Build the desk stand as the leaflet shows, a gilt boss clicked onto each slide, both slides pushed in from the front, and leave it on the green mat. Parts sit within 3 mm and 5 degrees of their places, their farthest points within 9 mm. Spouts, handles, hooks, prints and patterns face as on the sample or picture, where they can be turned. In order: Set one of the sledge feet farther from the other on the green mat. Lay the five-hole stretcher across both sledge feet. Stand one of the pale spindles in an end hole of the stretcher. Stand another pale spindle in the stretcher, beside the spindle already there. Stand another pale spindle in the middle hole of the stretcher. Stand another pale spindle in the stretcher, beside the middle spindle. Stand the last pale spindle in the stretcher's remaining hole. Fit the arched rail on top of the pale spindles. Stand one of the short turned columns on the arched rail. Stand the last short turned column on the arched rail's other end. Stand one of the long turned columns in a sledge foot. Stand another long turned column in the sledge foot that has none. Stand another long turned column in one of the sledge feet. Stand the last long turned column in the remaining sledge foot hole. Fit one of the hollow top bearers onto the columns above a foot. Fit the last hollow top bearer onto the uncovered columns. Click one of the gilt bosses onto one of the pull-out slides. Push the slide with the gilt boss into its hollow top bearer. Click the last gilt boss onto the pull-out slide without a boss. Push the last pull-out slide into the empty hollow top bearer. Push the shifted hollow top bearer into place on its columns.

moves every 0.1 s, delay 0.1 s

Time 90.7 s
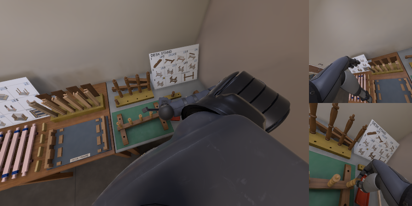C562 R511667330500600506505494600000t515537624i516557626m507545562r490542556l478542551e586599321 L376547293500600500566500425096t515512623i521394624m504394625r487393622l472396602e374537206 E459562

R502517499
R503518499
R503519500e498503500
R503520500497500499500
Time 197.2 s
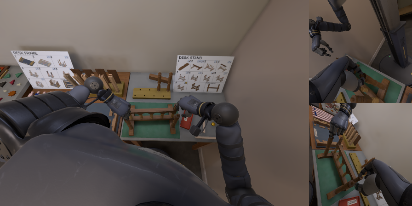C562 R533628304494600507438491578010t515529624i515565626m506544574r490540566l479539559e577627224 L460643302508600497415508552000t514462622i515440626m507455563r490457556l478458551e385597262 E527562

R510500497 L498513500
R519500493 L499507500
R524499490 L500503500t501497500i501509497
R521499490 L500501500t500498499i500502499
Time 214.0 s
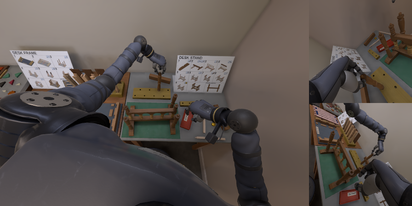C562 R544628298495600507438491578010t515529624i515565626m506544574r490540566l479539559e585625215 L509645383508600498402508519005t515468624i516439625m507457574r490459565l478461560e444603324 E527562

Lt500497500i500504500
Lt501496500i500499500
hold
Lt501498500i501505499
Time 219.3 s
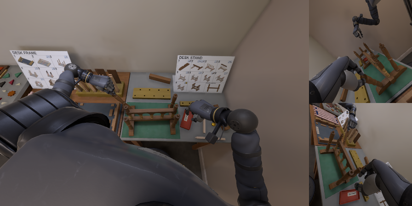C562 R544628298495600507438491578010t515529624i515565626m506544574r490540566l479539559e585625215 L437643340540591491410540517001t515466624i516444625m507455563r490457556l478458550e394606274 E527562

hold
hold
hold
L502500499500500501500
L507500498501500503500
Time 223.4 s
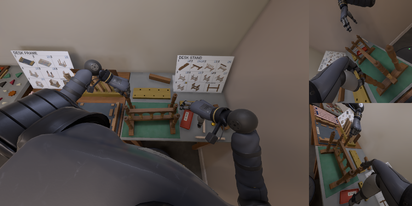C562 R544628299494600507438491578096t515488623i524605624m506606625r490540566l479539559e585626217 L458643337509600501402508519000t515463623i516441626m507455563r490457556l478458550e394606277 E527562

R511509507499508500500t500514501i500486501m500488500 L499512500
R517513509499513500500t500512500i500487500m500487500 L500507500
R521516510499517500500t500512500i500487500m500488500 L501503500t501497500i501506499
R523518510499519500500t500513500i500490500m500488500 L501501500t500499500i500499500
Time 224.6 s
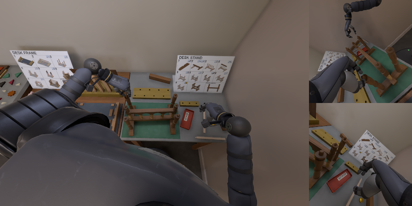C562 R570647307498600506500494600040t515520624i524574625m506576625r490540565l479539558e574629206 L459640335508600499402508519008t515468623i515435626m507456565r490459558l478459552e393605277 E527562

R524519508499520500500e489502505 L500472499m499502504r500500502l501501504
R525519508499520500500e498500506 L500478500t501501500r500500502
R526518509499519499500e504500507 L500487500m500500502r500500502l501501503
R525518510499519499500e506500509 L500494500t500501500m500499502r500500502
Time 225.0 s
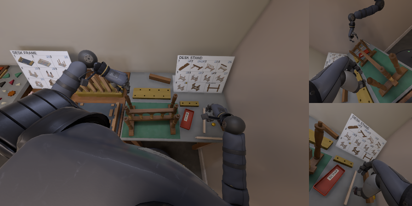C562 R581655311499600506529495596043t515518624i524577625m506576625r490540566l479539559e570630208 L459630335508600499402508519008t515470624i515436625m506458571r490459562l479461558e392602279 E527562

R524519509499519500500e506499511 Lr500500502
R525519509500519500500e506498512 Lr500500502
R525519508500519500500e506498513 L500501500m500499501
R525518508499519500500e507498516 Lm500499501
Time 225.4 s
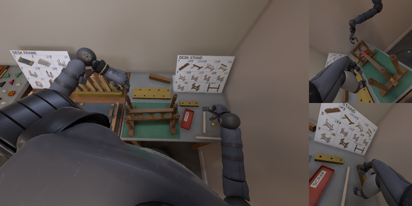C562 R591663314501600505554496584043t515518624i524577625m506576625r490540566l479539559e573629212 L458628335508600499402508519009t515471624i515436625m506458573r490459565l479461559e391602280 E527562

R525518509499519500500e507497518 Lm500499501
R525518509499519500500e508496519
R525519509499519500500e508495521
R525519509499519500500e509494522
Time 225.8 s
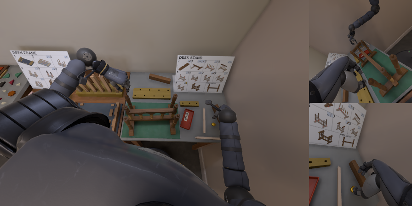C562 R602671318502600503575497566043t515518624i524577625m506576625r490540566l479539559e576628220 L458628335508600499402508519010t515471624i515436625m506457574r490459565l479461559e391602280 E527562

R524518509500519500500e509493524
R525518508500519500500e512491525
R524518508499519500500e514488527
R525517508499518500500e509488529
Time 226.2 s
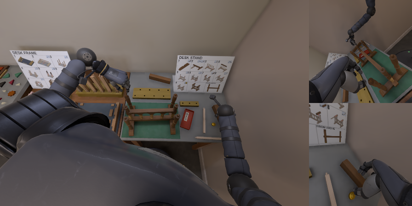C562 R613679322502600502591497542043t515518624i524577625m506576625r490540566l479539559e580625230 L458628335508600499402508519010t515471624i515436625m506457574r490459565l479461559e391602280 E527562

R521514507500515500500
R514510505500511500500
R507505502500506500500
hold
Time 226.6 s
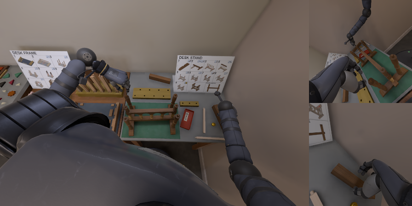C562 R621685325502600500598498521043t515518624i524577625m506576625r490540566l479539559e582621240 L458628335508600499402508519010t515471624i515436625m506457574r490459565l479461559e391602279 E527562

hold
hold
R501500500
hold
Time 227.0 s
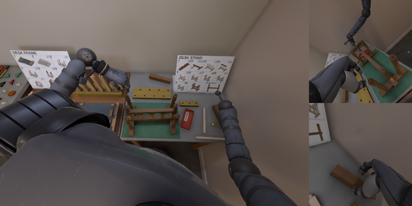C562 R622685325502600501598498519043t515518624i524577625m506576625r490540566l479539559e582621242 L458628335508600499402508519010t515471624i515436625m506457574r490459565l479461559e391602280 E527562

hold
R500502499
R501505497500501500500
R501510496
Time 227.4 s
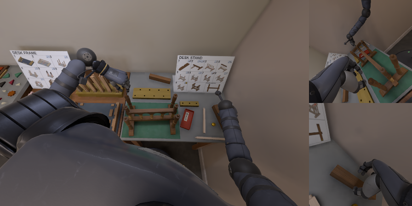C562 R622685325502600501598498519043t515518624i524577625m506576625r490540566l479539559e582621242 L458628335508600499402508519010t515471624i515436625m506457574r490459565l479461559e391602280 E527562

R501514496
R501516498
R500515499
R500511500
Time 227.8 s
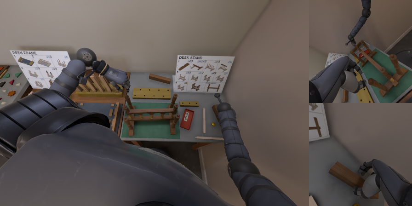C562 R622691324502600500598498518043t515518624i524577625m506576625r490540566l479539559e581621242 L458628335508600499402508519010t515471624i515436625m506457574r490459565l479461559e391602280 E527562

R500507500
R500503500
R500501500
hold
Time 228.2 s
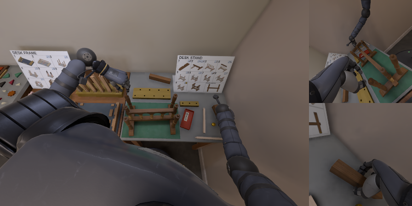C562 R622694324502600500598498518043t515518624i524577625m506576625r490540566l479539559e580620243 L458628335508600499402508519010t515471624i515436625m506457574r490459565l479461559e391602280 E527562

Rt500505500i500495500m500495500
hold
R500500500t500505500m500495500
Rt500504500i500496500m500495500
Rt500504500i500496500m500495500
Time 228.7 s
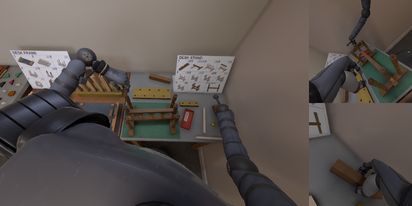C562 R622694324502600501598498518034t515522625i524572625m506571625r490540566l479539559e580620243 L458628335508600499402508519010t515471624i515436625m506457574r490459565l479461559e391602280 E527562

Rt500499500i500496500m500495500
Rt500499500i500496500m500495500
Ri500496500m501500500
Ri500496500m500501500
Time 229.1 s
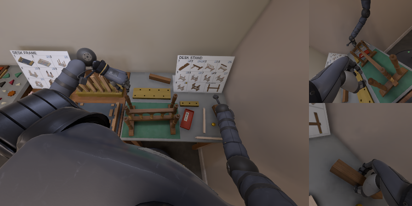C562 R622694324502600501598498518029t515522625i524567625m506566626r490540566l479539559e580620244 L458628335508600499402508519010t515471624i515436625m506457574r490459565l479461559e391602280 E527562

Rt500504499i499500500m500498499
Rt500509498i499498499m500495498r500500499l500500499
Rt501512498i499496499m500494498r500500497l500500497
Ri500495499l501500497
Rr500500497
Rr500500497l501501498
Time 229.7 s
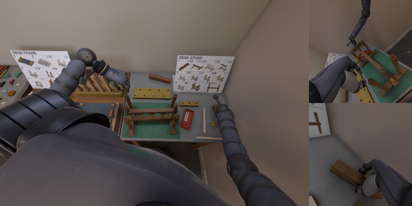C562 R622694324502600501598498518027t515524624i523566625m507566625r490540564l479539557e580620244 L458628335508600499402508519010t515471624i515436625m506457574r490459565l479461559e391602280 E527562

Rl500500498
Rr500500497l500500498
R500498500r500500497l500500498
R500496500
R497491501500498500500t500510498r500501498l500501498
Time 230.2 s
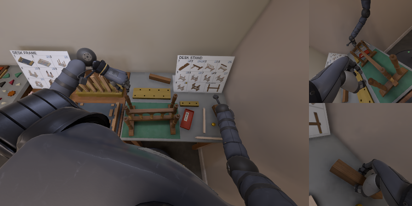C562 R622694324502600500598498518027t515524625i524566625m507566625r491540560l479540554e580620243 L458628335508600499402508519010t515471624i515436625m506457574r490459565l479461559e391602280 E527562

R492485501500494500500
R487481502499489500500
R482480502499485500500r499501499l500501499
R479480503500482500500
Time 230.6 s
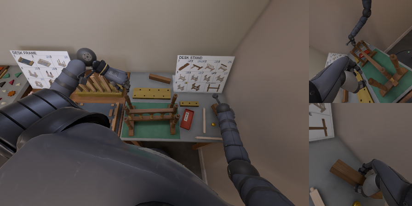C562 R619689324502600500596498527027t515524625i524566625m507566625r491541558l479541552e581622239 L458628335508600499402508519010t515471624i515436625m506457574r490459565l479461559e391602280 E527562

R478482502500481501500
R479481502500481501500t501510498r500501499e510501483
R478481503500481500500e512499485
R479482502500481500500
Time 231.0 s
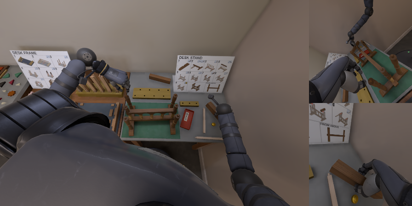C562 R610681325502600500586499551027t515524625i524566625m507566625r490542557l478542551e584623232 L458628335508600499402508519010t515471624i515436625m506457574r490459565l479461559e391602280 E527562

R480483501500481501500
R480482501500481501500
R480482501500481501500
R481483501500481501500
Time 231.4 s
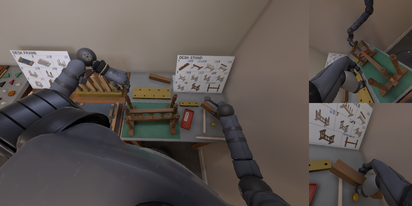C562 R602673326501600500568499573027t515524625i524566625m507566625r490542556l478542551e588622227 L458628335508600499402508519010t515471624i515436625m506457574r490459565l479461559e391602280 E527562

R481483501500481500500
R482482501500481500500
R481482500500481501500
R482483500500482501500
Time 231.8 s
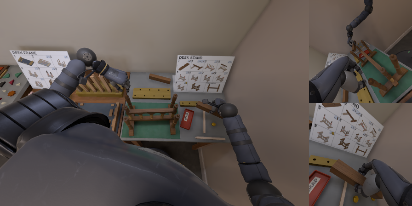C562 R593666326501600500545499589027t515524625i524566625m507566625r490542556l478542551e593620224 L458628335508600499402508519010t515471624i515436625m506457574r490459565l479461559e391602280 E527562

R482484499500482501500
R482483500500481501500
R482483500500481501500
R482484499501481501500
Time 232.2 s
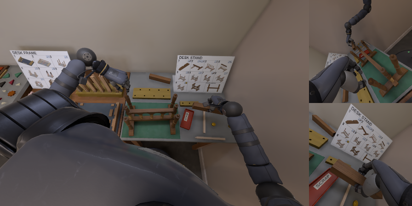C562 R585659326500600500519500598027t515524625i524566625m507566625r490542556l478542551e599617224 L458628335508600499402508519010t515471624i515436625m506457574r490459565l479461559e391602280 E527562

R483484499501481500500
R483484499500481500500
R483484499500481501500
R482485498500481501500
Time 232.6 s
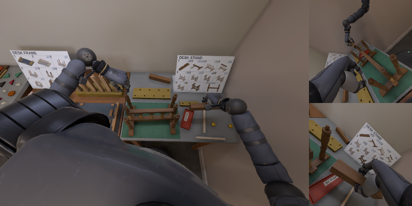C562 R578653326500600501490499600027t515524625i524566625m507566625r490542556l478542551e604613225 L458628335508600499402508519010t515471624i515436625m506457574r490459565l479461559e391602280 E527562

R482485499500482501500
R483485499500482500500
R483485498500481500500
R482485498500481501500
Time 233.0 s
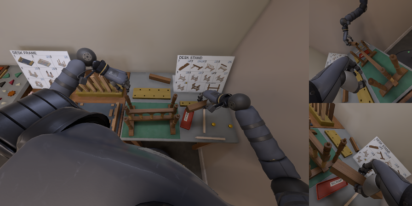C562 R570647326499600501463499593027t515524625i524566625m507566625r490542556l478542551e607609229 L458628335508600499402508519010t515471624i515436625m506457574r490459565l479461559e391602280 E527562

R482486498500481501500
R482486498500481501500
R482487498500481500500
R482487499500482500500
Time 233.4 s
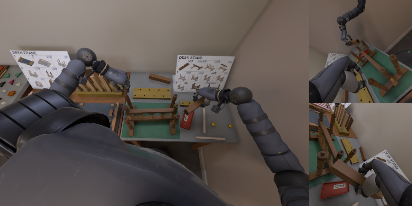C562 R563641325498600500439499579027t515524625i524566625m507566625r490542556l478542551e609606234 L458628335508600499402508519010t515471624i515436625m506457574r490459565l479461559e391602280 E527562

R482488499500482501500
R481488498500481501500
R481488498501481500500
R480489498501481500500
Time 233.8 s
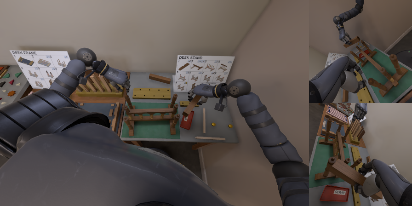C562 R555636324498600500419498559027t515524625i524566625m507566625r490542556l478542551e608603241 L458628335508600499402508519010t515471624i515436625m506457574r490459565l479461559e391602280 E527562

R480490497500481500500
R479490498500481500500
R478492498500481500500
R477493498500481500500
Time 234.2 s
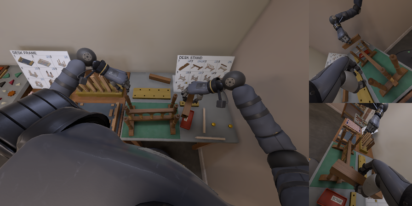C562 R546632323498600500406498534027t515524625i524566625m507566625r490542556l478542551e605601249 L458628335508600499402508519010t515471624i515436625m506457574r490459565l479461559e391602280 E527562

R476494498500482500500
R477497498500483500500
R480500499501486500500
R485502499501490500500
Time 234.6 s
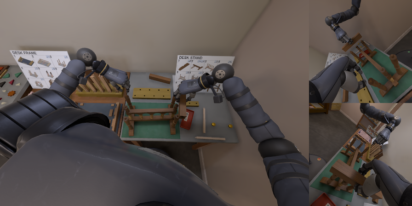C562 R536630322498600499400498508027t515524625i524566625m507566625r490542556l478542551e599599258 L458628335508600499402508519010t515471624i515436625m506457574r490459565l479461559e391602280 E527562

R492503500500495500500
R498502500500498500500
hold
hold
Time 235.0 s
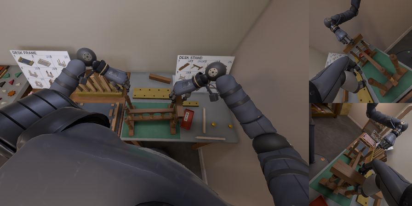C562 R532631322498600500400498498027t515524625i524566625m507566625r490542556l478542551e597599261 L458628335508600499402508519010t515471624i515436625m506457574r490459565l479461559e391602280 E527562

hold
R500500500
R500501499
R500503499
